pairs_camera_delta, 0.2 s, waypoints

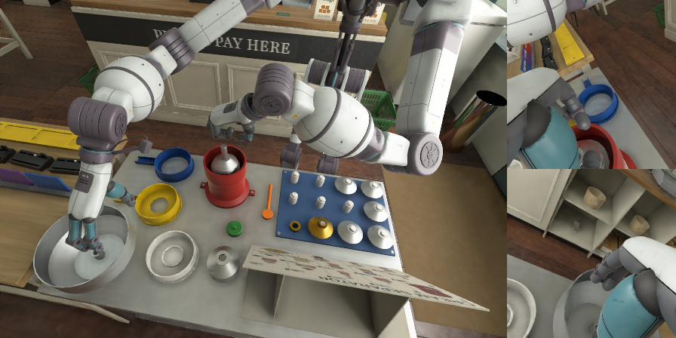R -342 131 601, -3 64 77, -34 72 -61, 107, tips 21 -6 153, 30 121 154, 6 121 155. L -65 -89 734, 1 52 85, 98 18 -12, 18, tips 24 -32 133, 25 -85 136, 9 -54 90. Camera 712, 3 -64 -77

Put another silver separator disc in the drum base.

R: position x=+1 y=-1 z=-1 rotation rx=+0.0 ry=+0.0 rz=+0.0 grip=-1 thumb thumb_x=+0 thumb_y=+0 thumb_z=+0 index index_x=+0 index_y=+0 index_z=+0 middle middle_x=+0 middle_y=+0 middle_z=+0 | L: position x=+33 y=-37 z=+16 rotation rx=+0.4 ry=+0.4 rz=+0.0 grip=+1 thumb thumb_x=+0 thumb_y=+0 thumb_z=+0 index index_x=+0 index_y=+0 index_z=+0 middle middle_x=+0 middle_y=+0 middle_z=+3
